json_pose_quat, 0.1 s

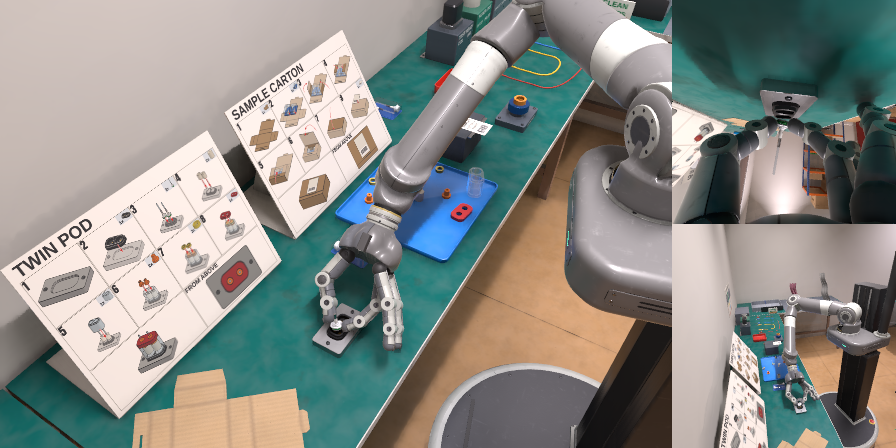R 488 127 43, 18 74 -65, -98 20 -5, 13, tips 0 -21 176, 30 102 173, 0 15 178, -30 102 173. Camera 289 750 880, 23 -69 -68, -95 -31 -1
{"arm": {"position": [0.488, 0.127, 0.043], "rotation": [0.339, -0.582, 0.695, 0.250], "gripper": 0.013, "thumb": [0.000, -0.021, 0.176], "index": [0.030, 0.102, 0.173], "middle": [0.000, 0.015, 0.178], "ring": [-0.030, 0.102, 0.173]}}

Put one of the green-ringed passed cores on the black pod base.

{"arm": {"position": [0.488, 0.127, 0.041], "rotation": [0.338, -0.583, 0.696, 0.248], "gripper": 0.018, "thumb": [0.000, -0.024, 0.176], "index": [0.030, 0.106, 0.170], "middle": [0.000, 0.018, 0.178], "ring": [-0.030, 0.106, 0.170]}}
